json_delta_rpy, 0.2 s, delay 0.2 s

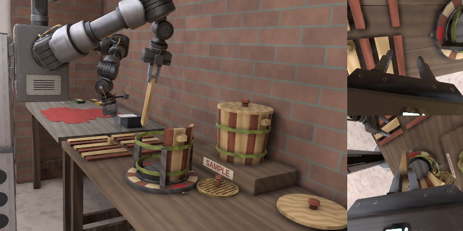R 459 -182 1181, -6 26 -96, 99 -13 -9, 16. L 392 44 924, 30 -19 -94, -23 -97 12, 63. Base. Camera -69 -1456 1311, 44 88 -20, 90 -44 6

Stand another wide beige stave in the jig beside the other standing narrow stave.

{"right": {"position": {"x": -12.8, "y": -41.9, "z": 0.2}, "rotation": {"roll": -3.8, "pitch": -3.6, "yaw": 14.7}, "grip": 0.00}, "left": {"position": {"x": -7.0, "y": -0.6, "z": -23.2}, "rotation": {"roll": 1.6, "pitch": 0.4, "yaw": 4.0}}}
